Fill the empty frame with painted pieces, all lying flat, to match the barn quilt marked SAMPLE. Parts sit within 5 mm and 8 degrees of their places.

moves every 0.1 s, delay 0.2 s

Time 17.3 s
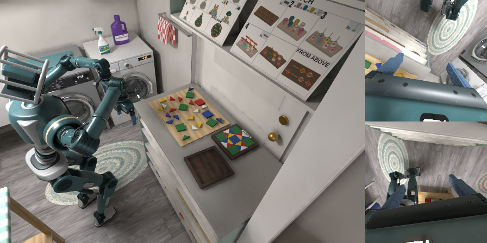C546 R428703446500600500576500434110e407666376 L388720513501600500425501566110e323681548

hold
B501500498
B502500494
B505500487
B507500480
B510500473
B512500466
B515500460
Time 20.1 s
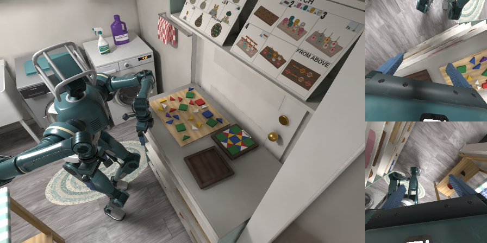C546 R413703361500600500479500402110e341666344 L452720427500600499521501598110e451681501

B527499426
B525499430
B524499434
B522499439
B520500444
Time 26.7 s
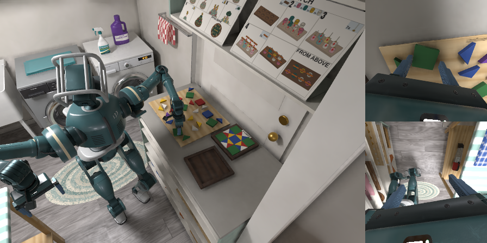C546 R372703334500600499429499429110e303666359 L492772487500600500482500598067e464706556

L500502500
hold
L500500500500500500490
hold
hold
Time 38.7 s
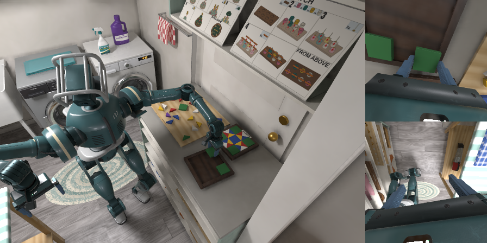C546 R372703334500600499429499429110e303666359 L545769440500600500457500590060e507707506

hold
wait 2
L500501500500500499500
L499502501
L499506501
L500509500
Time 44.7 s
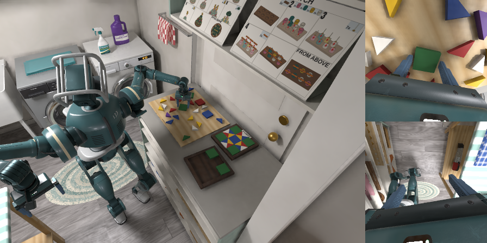C546 R372703334500600499429500429110e303666359 L502774548500600500402500521067e429709563

hold
hold
hold
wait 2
L500492500
L500484499
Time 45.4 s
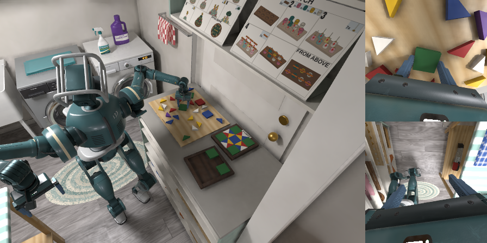C546 R372703334500600499429500429110e303666359 L502774548500600500402500521060e429709563

L501481490500497500500
L503483479500495500500e508499500
L506486466500494500500e515502500
L507489456500493500500
L507494449500492500500
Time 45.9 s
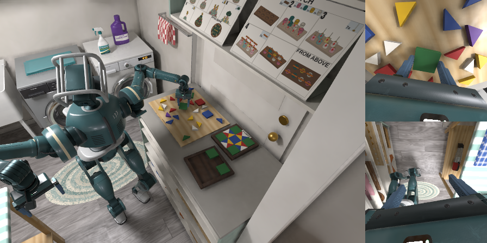C546 R372703334500600499429499429110e303666359 L503767542500600500401500516060e430708563

L507498446500492500500
L507500446500492500500e538502495
L507500446500492500500e542502492
L508500446500492500500e547502487
L508499445500493500500e549499484
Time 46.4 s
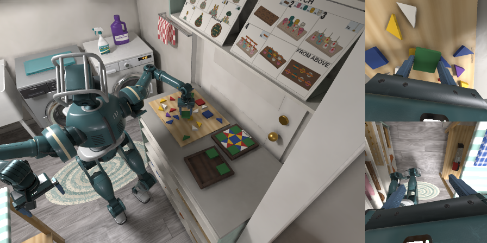C546 R372703334500600499429500429110e303665359 L506765515500600500400500502060e445707562

L508500445500493500500e549500480
L507500445500492499500
L508500446500492499500
L508500446499492500500
L508500446499492500500
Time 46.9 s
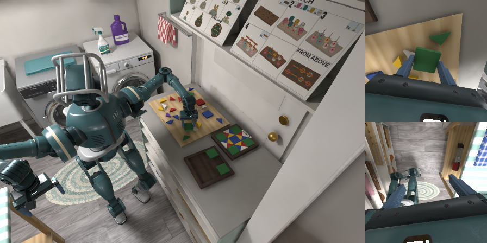C546 R372703334500600499429499429110e303665359 L510764486500600501401501488060e471707553

L507500446500492500500
L507500445500492500500
L508500445500492499500
L508501446500492499500
L507502447499493499500e525498452
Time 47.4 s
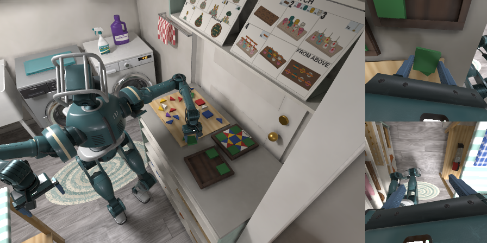C546 R372703334500600499429499429110e303666359 L514764457500600501404500474060e494706532

L507506451499493500500e520499455
L506508458499493500500e514501460
L504509469500493499500e509502470
L503507480500495499500
L502504491
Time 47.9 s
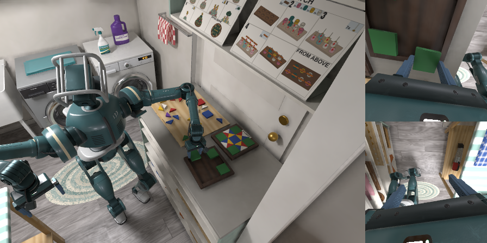C546 R372703334500600499429500429110e303666359 L517767431500600500408500461060e506706507

L501501497499499500500
hold
hold
hold
hold
L500501501
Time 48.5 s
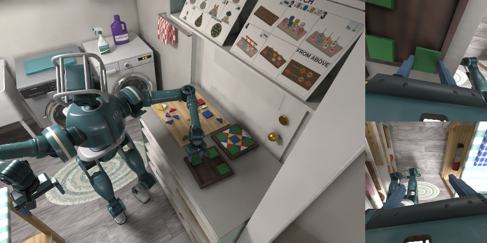C546 R372703334500600500429499429110e303666359 L518769428500600500410500457060e508706502

L499503501
L499507501499501500500
L500510500
L500509500500500500500
L500507500
L498504501
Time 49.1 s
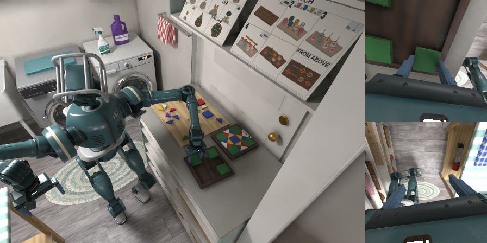C546 R372703334500600500429500429110e303666359 L518772428500600499409500458060e508707503

L497502501
hold
hold
L499500500500500500504
hold
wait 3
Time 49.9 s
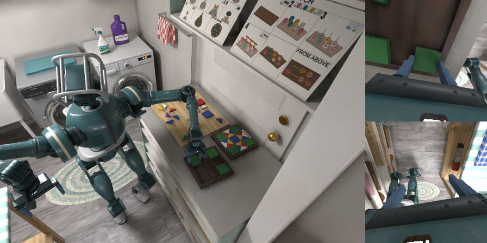C546 R372703334500600500429500429110e303666359 L517773428501600499409500458060e508708502

hold
hold
hold
L501495500
L501490502500500500493
L501486511500498500500
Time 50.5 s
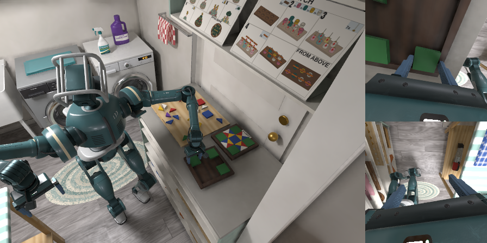C546 R372703334500600500429500429110e303666359 L517773428500600500409500458064e508708502

L500487522500496500490
L501488536500494501500
L501490546500492501493
L502494553500492500500
L502498556501492500493
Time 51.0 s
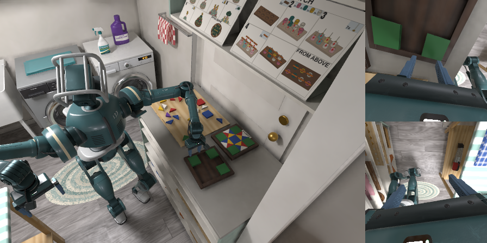C546 R372703334500600500429500429110e303666359 L517767439500600499412500452046e505706511

L501500557501492501500
L501501557500492501500
L502502557500493500500
L502503556501493500500
L501506551501492500500e467501529
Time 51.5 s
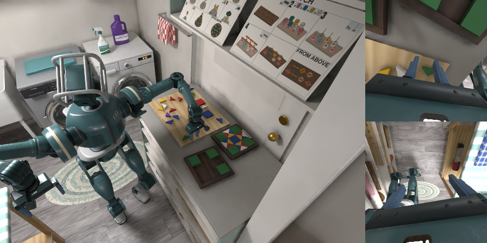C546 R372703334500600500429500429110e303666359 L518766469500600499420499440036e491706536

Re501501500 L501509544501492500500e471503523
L501510532500494500500
L501508521500495500500
L500504511
hold
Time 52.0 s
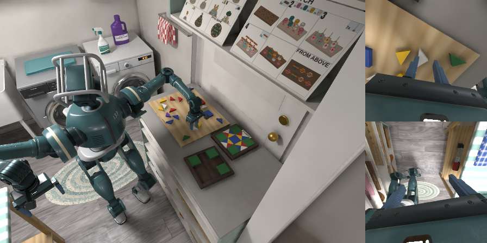C546 R372703334500600500429500429110e303666359 L519770492500600499428500430036e474707551

hold
hold
L501504499
L501507499
L500509500
L500509500
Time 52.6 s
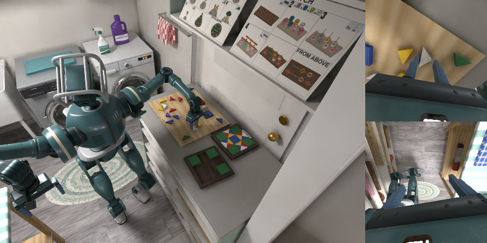C546 R372703334500600500429500429110e303666359 L519771493500600500430500429036e473706552

L500506500
hold
hold
L500500500500500500491
hold
hold
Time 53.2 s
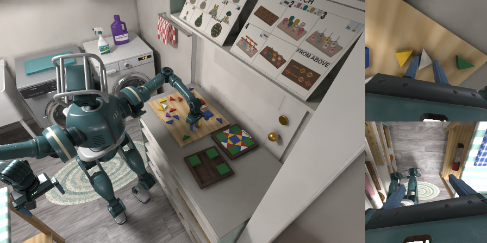C546 R372703334500600500429500429110e303666359 L519774493500600500430500429036e473706551

hold
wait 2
L500492500
L501484498
L505482491500502500500
L510484481500504500500
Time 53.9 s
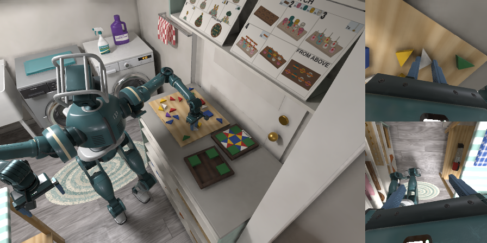C546 R372703334500600500429499429110e303666359 L519773493500600500430500429029e473706552

L517487470500505500500
L521489461500506500500
L524494456501507500500
L525498454501507500500
L526500453500507500500e535498458
